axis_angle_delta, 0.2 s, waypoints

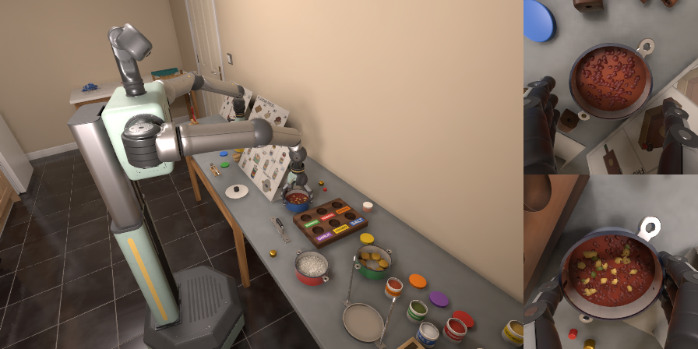R 621 -41 832, -1 0 -100, -77 64 1, 115, tips 0 -65 146, 23 63 147, 0 67 147, -23 63 147. L 510 639 866, 0 0 -100, 67 74 0, 126, tips 0 76 145, 23 -74 147, 0 -74 147, -23 -74 147. Base. Camera 226 -1031 1665, 19 82 -55, 96 -27 -7

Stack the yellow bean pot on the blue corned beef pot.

right position: 0.1 -0.1 3.0; rotation: -0.01 -0.97 -0.25 0.2; gripper: 9.9; thumb: 0.0 3.7 0.1; index: 0.0 -2.0 0.2; middle: 0.0 -2.1 0.4; ring: 0.0 -2.0 0.2
left position: 0.1 -0.1 0.9; rotation: 0.40 0.58 0.71 0.1
base: 0.0 0.0 0.0
